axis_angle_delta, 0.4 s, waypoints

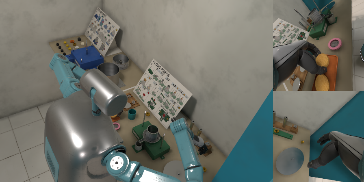R 463 -294 278, -1 -2 -100, 87 -50 0, 80, tips 15 -1 124, 24 94 125, 7 94 125. L 347 273 51, 0 0 -100, -71 70 1, 51, tips 15 -13 124, 24 -79 125, 6 -79 125. Base. Camera -200 -653 1264, 45 58 -68, 84 -53 10

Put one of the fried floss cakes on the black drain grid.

right position: 0.0 0.0 0.0; thumb: 0.0 0.0 0.0; index: 0.0 0.0 0.0
left position: 7.6 -8.0 11.6; rotation: -0.09 -0.02 1.00 4.6; gripper: 3.7; thumb: 0.0 -1.1 -0.1; index: -0.1 0.6 -0.1; middle: 0.0 0.6 -0.1
